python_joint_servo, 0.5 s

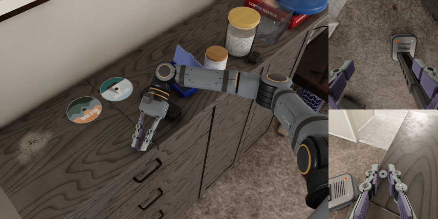R joints 2 71 79 129 -79 95, 492 -405 33, 33 79 -51, 92 -38 0, 17. L joints 2 141 114 140 -74 15, 403 336 206, 0 0 -100, 0 -100 0, 106. Torso joints 847. Camera 395 126 846, 3 -63 -77, -100 -3 -1
right.servo_j([0.037, 1.231, 1.374, 2.256, -1.378, 1.655])
right.gripper.move(0.017)
left.servo_j([0.043, 2.469, 1.989, 2.436, -1.288, 0.267])
left.gripper.move(0.106)
torso.move(0.847)

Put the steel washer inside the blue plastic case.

right.servo_j([0.014, 1.406, 1.430, 2.418, -1.350, 1.700])
right.gripper.move(0.015)
left.servo_j([0.041, 2.471, 1.989, 2.437, -1.286, 0.266])
